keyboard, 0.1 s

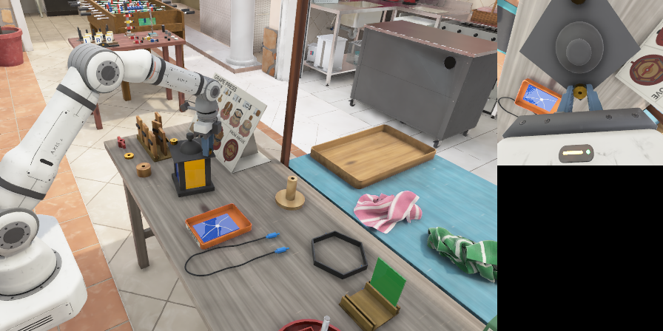R -115 640 1070, 0 100 -1, 35 1 94, 24. Camera 810, 2 55 84, 100 -4 0

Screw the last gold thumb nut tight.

> e7 x24
